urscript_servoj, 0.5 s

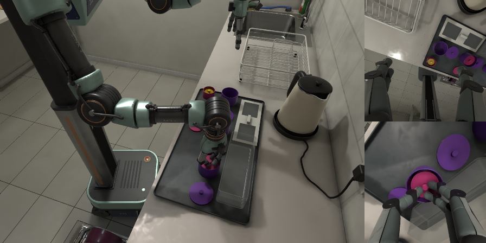R joints 15 20 79 21 -93 -36, 499 -371 71, 2 3 -100, 85 53 3, 4, tips 0 -13 145, 12 13 148, -12 4 145. L joints 49 -18 65 -13 -115 98, 619 88 291, 0 0 -100, 0 -100 0, 126, tips 0 75 145, 12 -74 147, -12 -74 147. Torso joints 944. Base. Camera 401 -802 726, 0 69 -73, 100 0 0
servoj([0.2547, 0.3449, 1.3797, 0.3623, -1.6224, -0.6203]) # right
rq_move(246) # right
set_thumb([0.000, -0.013, 0.145]) # right
set_index([0.012, 0.013, 0.148]) # right
set_middle([-0.012, 0.004, 0.145]) # right
servoj([0.8608, -0.3141, 1.1313, -0.2252, -2.0065, 1.7162]) # left
rq_move(0) # left
set_thumb([0.000, 0.075, 0.145]) # left
set_index([0.012, -0.074, 0.147]) # left
set_middle([-0.012, -0.074, 0.147]) # left
set_torso([0.944])
set_base([0.000, 0.000, 0.0000])

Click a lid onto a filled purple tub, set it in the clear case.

servoj([0.2583, 0.3775, 1.4505, 0.3676, -1.7112, -0.6627]) # right
rq_move(215) # right
set_thumb([0.000, -0.018, 0.145]) # right
set_index([0.012, 0.018, 0.147]) # right
set_middle([-0.012, 0.016, 0.146]) # right
set_base([0.000, 0.000, -0.0004])
